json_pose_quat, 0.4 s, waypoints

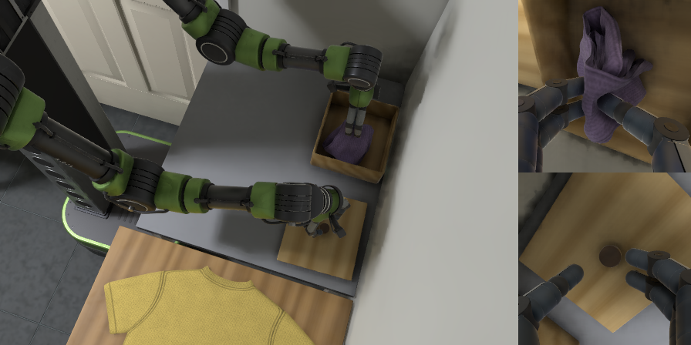R 703 -106 76, 17 0 -99, -68 -73 -12, 38, tips 0 -28 145, 12 27 146, -12 27 147. L 710 161 94, 12 -37 -92, 6 93 -36, 5, tips 0 1 141, 12 -21 146, -12 -21 145. Base. Camera 644 -493 1225, -11 37 -92, 95 30 1
{"right": {"position": [0.703, -0.106, 0.076], "rotation": [0.031, -0.926, 0.367, -0.079], "gripper": 0.038, "thumb": [0.000, -0.028, 0.145], "index": [0.012, 0.027, 0.146], "middle": [-0.012, 0.027, 0.147]}, "left": {"position": [0.710, 0.161, 0.094], "rotation": [0.066, 0.018, 0.980, -0.185], "gripper": 0.005, "thumb": [0.000, 0.001, 0.141], "index": [0.012, -0.021, 0.146], "middle": [-0.012, -0.021, 0.145]}, "base": [0.000, 0.000, 0.000]}

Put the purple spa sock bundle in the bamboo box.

{"right": {"thumb": [0.000, -0.029, 0.145]}, "left": {"position": [0.711, 0.199, 0.059], "rotation": [0.066, 0.014, 0.994, -0.085], "gripper": 0.000, "thumb": [0.000, -0.015, 0.131], "index": [0.012, -0.004, 0.140], "middle": [-0.012, -0.005, 0.140]}}
